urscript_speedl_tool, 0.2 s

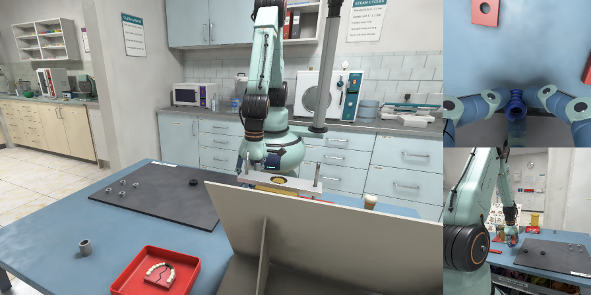R 100 353 677, -1 100 0, -72 -1 -70, 14, tips 0 -15 146, 12 7 147, -14 8 146. Base. Camera 1262, 0 32 95, 100 0 0

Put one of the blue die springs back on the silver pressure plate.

speedl(in_tool([0.033, 0.053, -0.198, 0.00, 0.00, 0.00]), a=5)
rq_move(254)
set_thumb([0.000, 0.000, 0.000])
set_index([0.000, 0.000, 0.000])
set_middle([0.000, 0.000, 0.000])
set_base([0.000, 0.000, 0.00])
